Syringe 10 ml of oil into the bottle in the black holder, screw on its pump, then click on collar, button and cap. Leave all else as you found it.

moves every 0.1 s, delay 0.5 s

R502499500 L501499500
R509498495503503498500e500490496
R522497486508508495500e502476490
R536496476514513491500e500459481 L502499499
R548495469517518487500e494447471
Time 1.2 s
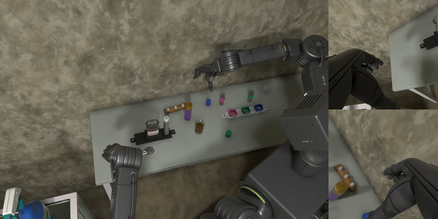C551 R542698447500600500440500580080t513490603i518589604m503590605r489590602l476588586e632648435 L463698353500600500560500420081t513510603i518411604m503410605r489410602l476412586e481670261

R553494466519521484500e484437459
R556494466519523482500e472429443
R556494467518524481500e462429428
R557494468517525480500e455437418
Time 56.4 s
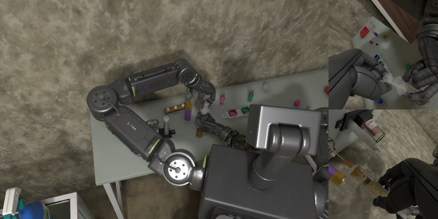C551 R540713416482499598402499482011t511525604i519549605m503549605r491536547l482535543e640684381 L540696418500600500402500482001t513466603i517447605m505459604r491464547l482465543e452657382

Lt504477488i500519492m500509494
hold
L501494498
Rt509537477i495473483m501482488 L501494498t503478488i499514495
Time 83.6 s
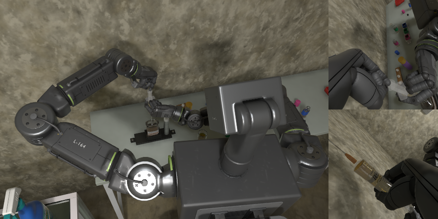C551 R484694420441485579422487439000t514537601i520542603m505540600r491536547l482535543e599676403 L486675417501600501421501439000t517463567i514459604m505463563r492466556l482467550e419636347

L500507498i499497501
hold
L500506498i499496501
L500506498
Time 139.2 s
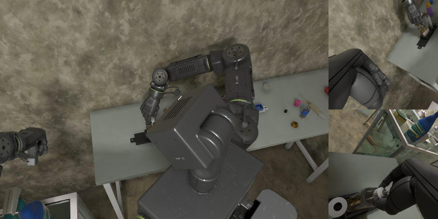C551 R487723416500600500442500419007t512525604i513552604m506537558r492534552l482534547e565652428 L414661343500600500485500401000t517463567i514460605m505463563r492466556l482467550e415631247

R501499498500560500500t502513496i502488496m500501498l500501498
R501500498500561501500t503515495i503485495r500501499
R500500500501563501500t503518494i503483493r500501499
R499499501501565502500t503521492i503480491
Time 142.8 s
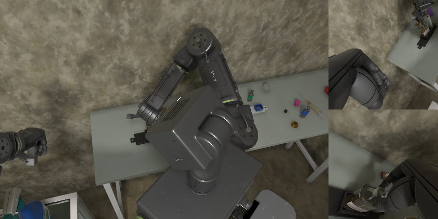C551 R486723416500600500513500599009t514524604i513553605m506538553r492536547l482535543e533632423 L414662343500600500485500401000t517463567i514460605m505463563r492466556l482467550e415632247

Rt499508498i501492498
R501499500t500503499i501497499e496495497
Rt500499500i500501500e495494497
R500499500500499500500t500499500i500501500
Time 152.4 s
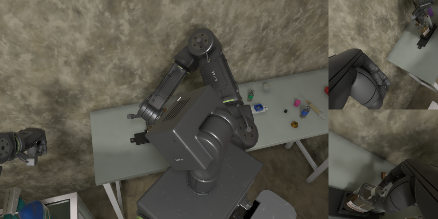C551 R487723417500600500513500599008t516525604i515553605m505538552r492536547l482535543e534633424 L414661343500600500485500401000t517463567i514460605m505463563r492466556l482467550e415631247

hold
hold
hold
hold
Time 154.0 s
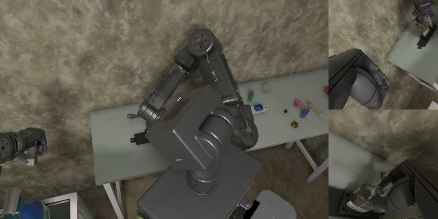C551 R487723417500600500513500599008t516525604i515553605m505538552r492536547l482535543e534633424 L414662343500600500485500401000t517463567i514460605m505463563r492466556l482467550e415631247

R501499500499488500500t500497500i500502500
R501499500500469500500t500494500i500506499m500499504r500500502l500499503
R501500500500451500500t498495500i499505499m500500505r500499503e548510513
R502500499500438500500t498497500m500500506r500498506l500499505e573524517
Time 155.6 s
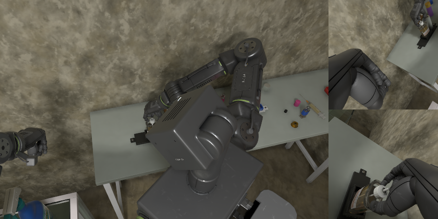C551 R487724416502600501400502502019t513517604i513561605m505537562r492534554l482533549e574644425 L414662343500600500485500401000t517463567i514460605m505463563r492466556l482467550e415631247

R499497497498431501500
R499498498499431501500e443499507
R500499498499431500500
R501500498500431500500e432479498
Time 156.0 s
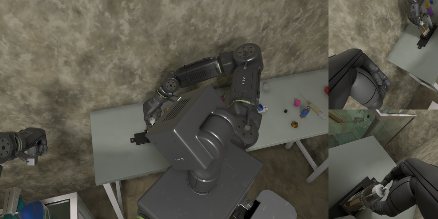C551 R487724417501600502415502448019t513517604i513561605m505537562r492534555l482533550e574650426 L414662343500600500485500401000t517463567i514460605m505463563r492466556l482467550e415631247

R501500498500437499500e431464491
R501498500501458499500
Re472479493
hold
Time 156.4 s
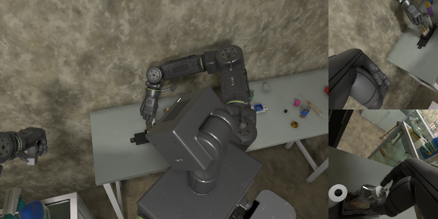C551 R487723417499600500479500402019t513517604i513561605m505537562r492534555l482533550e560654429 L414662343500600500485500401000t517463567i514460605m505463563r492466556l482467550e415632247

R503500501501499500500
hold
R501500500
hold
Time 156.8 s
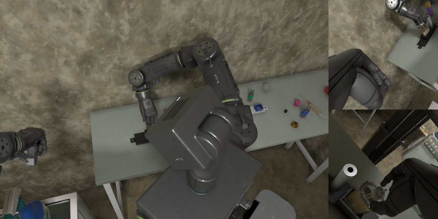C551 R486723416499600499543499410019t513517604i513561605m505537562r492534555l482533550e539645428 L413662343500600500485500401000t517463567i514460605m505463563r492466556l482467550e415631247

hold
hold
hold
hold
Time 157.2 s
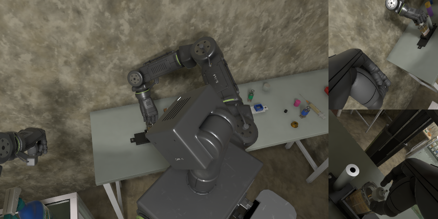C551 R487723416499600499545500410019t513517604i513561605m505537562r492534555l482533550e537644427 L414661343500600500485500401000t517463567i514460605m505463563r492466556l482467550e415631247

hold
hold
hold
hold
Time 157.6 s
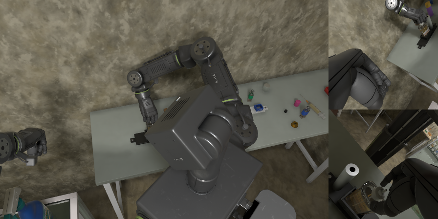C551 R486723416499600499545500410019t513517604i513561605m505537562r492534555l482533550e537644427 L414662343500600500485500401000t517463567i514460605m505463563r492466556l482467550e415631247

hold
hold
hold
hold
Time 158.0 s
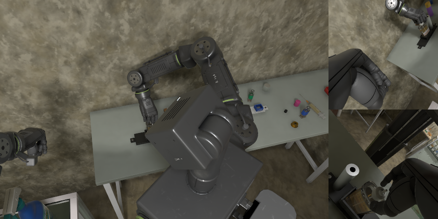C551 R487723416499600499545500410019t513517604i513561605m505537562r492534555l482533550e537644427 L414662343500600500485500401000t517463567i514460605m505463563r492466556l482467550e415631247

hold
hold
hold
hold
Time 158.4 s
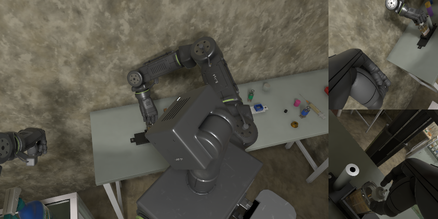C551 R487723416499600499545500410019t513517604i513561605m505537562r492534555l482533550e537644427 L414662343500600500485500401000t517463567i514460605m505463563r492466556l482467550e415631247

hold
hold
hold
hold
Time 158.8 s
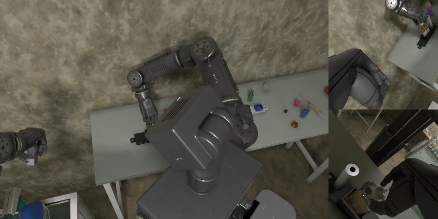C551 R487723416499600499545500410019t513517604i513561605m505537562r492534555l482533550e537644427 L414662343500600500485500401000t517463567i514460605m505463563r492466556l482467550e415631247

Rt500503500i500498500
R501499500501500499500t499505500i500496500
hold
Rt500504500i500496500
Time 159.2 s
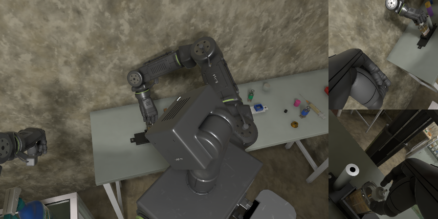C551 R487723416499600499545500410019t513517604i513561605m505537562r492534555l482533550e537644427 L414662343500600500485500401000t517463567i514460605m505463563r492466556l482467550e415631247

R501500500500506500500t500504500i500496500
R501500500500514500500t500504500i500496500
R501500499500526500500t500504500i500498500
R501500499500536500500t501504499i501495499e532512506
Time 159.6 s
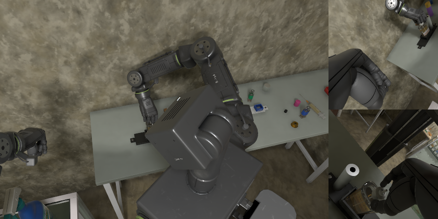C551 R487723417500600500545500410015t513521604i513559605m505537562r492534555l482533550e537644427 L414662343500600500485500401000t517463567i514460605m505463563r492466556l482467550e415631247

R502500499500547501500t502513496i502486496m500500498r500500498l500500499e545520507
R502500500500555501500t503522491i503478491m500500497l500500498e557527505
R502500500500560501500t504524490i504477490r500500497l501500498
R502500500500562500500t504524490i504477490m500500497l501500498
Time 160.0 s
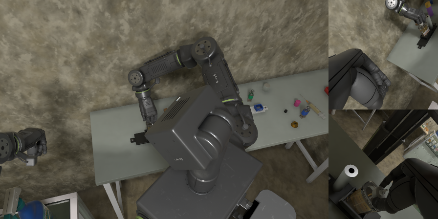C551 R487723417501600500536500407010t512524605i513556605m505537562r492534555l482533550e538644427 L414662343500600500485500401000t517463567i514460605m505463563r492466556l482467550e415631247

R501500500500563500500r500500498l501500498e551507493
R501500499500563501500m500500497r500500498e547509491
R501500499500561501500t505523491i499476490r500500498l500500498e542510490
R502500498500559501500
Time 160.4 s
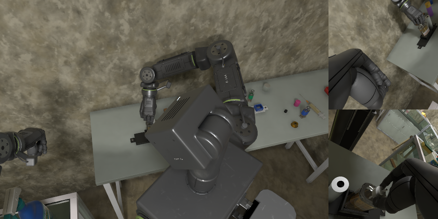C551 R486723417501600501482501402007t512526604i513554605m506537560r492534554l482533548e552649429 L414662343500600500485500401000t517463567i514460605m505463563r492466556l482467550e415631247

R501500498500558501500t511522491i497477490m500500498r500500498l500500498e523508493
R500500498500557501500
R500500499501558501500t512523491m500500498r500501498l500501498
R500500500501561501500
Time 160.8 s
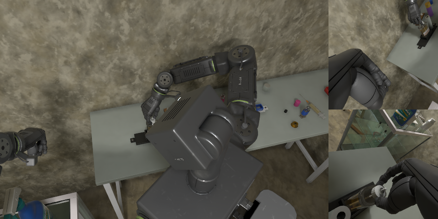C551 R487724417502600501420502440005t508527603i520553605m506537557r492534551l483533546e570652427 L414661343500600500485500401000t517463567i514460605m505463563r492466556l482467550e415631247

R500500500501563501500
R500500499501564501500i502477491m500501499r499501499l500501499
R499499499502554501500e457503512
R499500499502538500500
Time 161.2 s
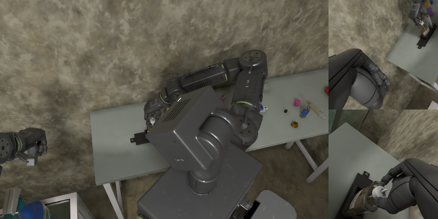C551 R487724416502600499400502504006t510526604i516554605m506537555r492534549l482533544e580655425 L414662343500600500485500401000t517463567i514460605m505463563r492466556l482467550e415632247

R499500499502524500500e470495506
R501500499501518499500t500524490i504478491r500501499e475489504 Le500498501
R501500499500516499500e472480503
R501500499500515499500e470472502
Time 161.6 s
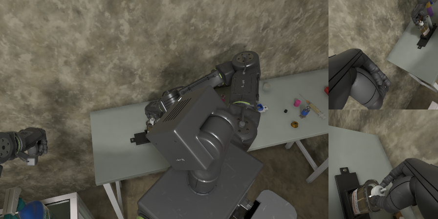C551 R487724417500600498429502570007t517526604i513554605m506537553r492535548l482535543e574658426 L414661343500600500485500401000t517463567i514460605m505463563r492466556l482467550e415632247

R500500499500515499500t499524490i501476489e467468500
R501500500501515499500e467468498
R501500499500524499500e454461493
R501500500500539499500e435452484
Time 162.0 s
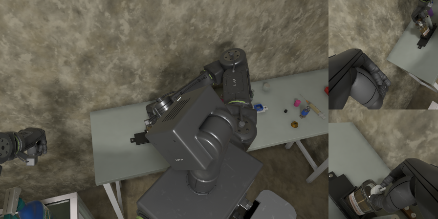C551 R487724417499600499454500589007t518526604i515554605m506538553r491536547l482535543e564657429 L414661343500600500485500401000t517463567i514460605m505463563r492466556l482467550e415631247

R502500500501542499500e436456481
R501499501501530499500t503524490i503477490
hold
hold
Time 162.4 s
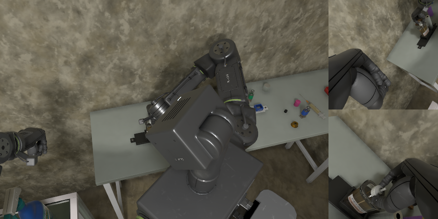C551 R486724416499600499471501596007t515526604i514554605m506538553r491536547l482535542e554647429 L414662343500600500485500401000t517463567i514460605m505463563r492466556l482467550e415631247

hold
hold
Ri499476489
hold
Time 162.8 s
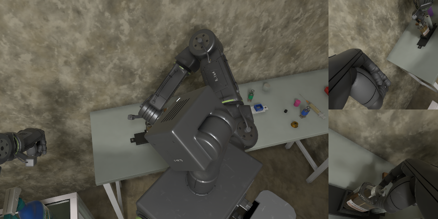C551 R486724416500600500511500599007t515526604i516554605m506538553r491536547l482535542e535634424 L413662342500600500485500401000t517463567i514460605m505463563r492466556l482467550e415631247

R500501499
Rt505524490i503477490
hold
hold
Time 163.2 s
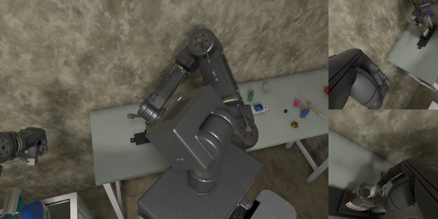C551 R487724417500600499512501599007t514526604i518554605m506538553r491536547l482535542e534633424 L414661343500600500485500401000t517463567i514460605m505463563r492466556l482467550e415631247

Rt500524490i504478491
hold
hold
Ri501477490
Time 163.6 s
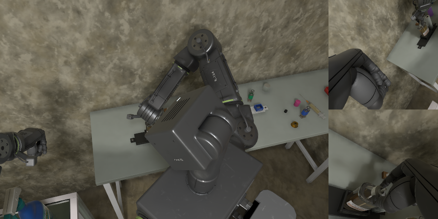C551 R486724416500600500512500599007t517526604i513554605m506538553r491536547l482535542e534633424 L414662342500600500485500401000t517463567i514460605m505463563r492466556l482467550e415631247

hold
hold
hold
hold
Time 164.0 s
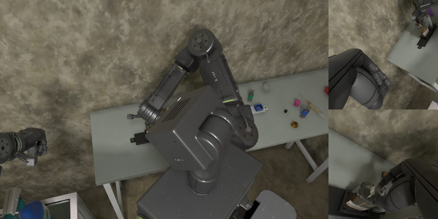C551 R486724416500600500512500599007t516526604i517554605m506538553r491536547l482535542e534633424 L414662342500600500485500401000t517463567i514460605m505463563r492466556l482467550e415631247

hold
hold
hold
hold
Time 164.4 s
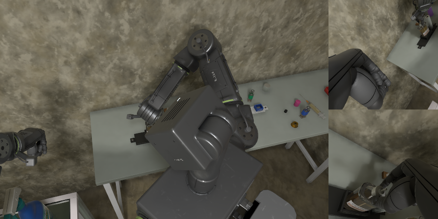C551 R486724416500600499512500599007t515526604i513554605m506538553r491536547l482535542e534633424 L413662342500600500485500401000t517463567i514460605m505463563r492466556l482467550e415631247

hold
hold
hold
Rt501524490
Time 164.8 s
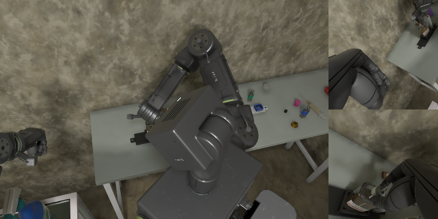C551 R486724416500600499512501599007t515526604i513554605m506538553r491536547l482535542e534633424 L414661342500600500485500401000t517463567i514460605m505463563r492466556l482467550e415631247

hold
R501500500
hold
hold
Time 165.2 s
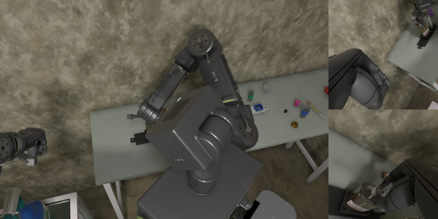C551 R486724416500600499512501599007t515526604i513554605m506538553r491536547l482535542e534633424 L414662342500600500485500401000t517463567i514460605m505463563r492466556l482467550e415631247

hold
hold
Rt501521492i504479491e496497498
R500500500501500501500t500510497i502490497
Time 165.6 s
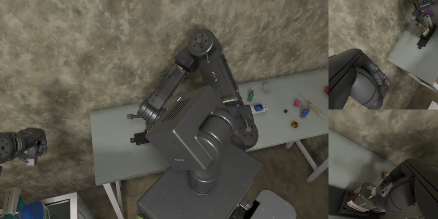C551 R486724416500600499512501599007t514526604i513554605m506538553r491536547l482535542e534633424 L414662342500600500485500401000t517463567i514460605m505463563r492466556l482467550e415631247

Rt500499500i499500500e493495496
R501500500501499500500i498501500
R501500499500495500500t501499500i499502500
R501500499500488500500t501499500i500502500
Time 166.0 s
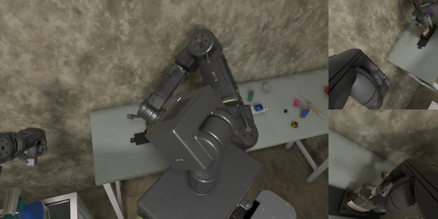C551 R486724416500600499512501599007t514526604i513554605m506538553r491536547l482535542e534633424 L414662343500600500485500401000t517463567i514460605m505463563r492466556l482467550e415631247

R501500500500470500500t501497500i500503500
R502500501500451500500t500494500i500506500m500499504r500499504l500499503e546506510
R502499500499438500500t499495500i500504500m500500505r500499503e572519514
R503499499499433500500i500502500m500500505r500498506l501498505e584530511
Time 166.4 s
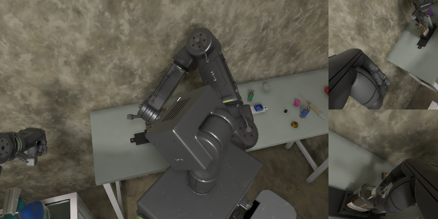C551 R486724417500600501512500599011t513523604i513556605m506538553r491536547l482535542e533632423 L414662342500600500485500401000t517463567i514460605m505463563r492466556l482467550e415631247

R503499499500432501500m500500505r500500503l500499502
R502500500500432501500m500499504r500500503l501498503
R501499500500437502500m500499503r500500502
R500499500500444502500l501499502
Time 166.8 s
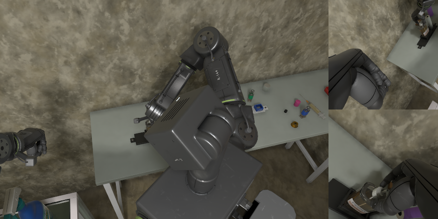C551 R486724417500600500473500596016t514520604i513560605m506537555r491535549l482535544e539631424 L413662342500600500485500401000t517463567i514460605m505463563r492466556l482467550e415631247

R500498500500449502500m500500501r500500502l500500501
R499498501500453501500e505507500
R499498501500455501500r500500501l500501501e500513502
R499499501499454501500e497523504
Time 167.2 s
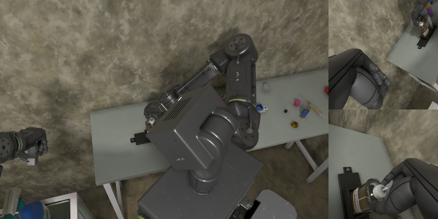C551 R487724416502600499413502548019t513518604i513561605m506537561r492535553l482532548e566641427 L414661343500600500485500401000t517463567i514460605m505463563r492466556l482467550e415631247

R500499499499447501500
R500498498499439501500
R500498498499433502500
R499498497498431501500
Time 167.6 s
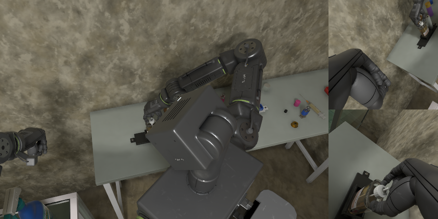C551 R487724417502600500400502490018t513518604i513561605m506536562r492534555l482532549e575644425 L414661343500600500485500401000t517463567i514460605m505463563r492466556l482467550e415631247

R499499498498431501500e442504507
R500499498499431500500
R500499498500431500500e433484498
R501500498501436500500e430464490
